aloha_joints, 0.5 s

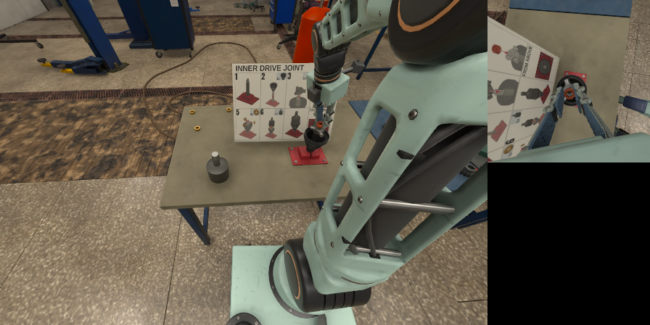R joints -6 8 -14 110 -19 52 -115, 481 -140 198, 16 -32 -93, -89 -46 0, 23. Torso joints 261. Base. Head 0 53. Camera -6 135 589, 61 0 -79, 0 -100 0
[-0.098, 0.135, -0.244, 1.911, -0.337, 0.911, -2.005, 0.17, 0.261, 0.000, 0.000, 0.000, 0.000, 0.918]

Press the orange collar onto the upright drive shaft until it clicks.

[-0.089, 0.166, -0.247, 1.926, -0.340, 0.865, -2.001, 0.00, 0.260, 0.000, 0.000, 0.000, 0.000, 0.918]
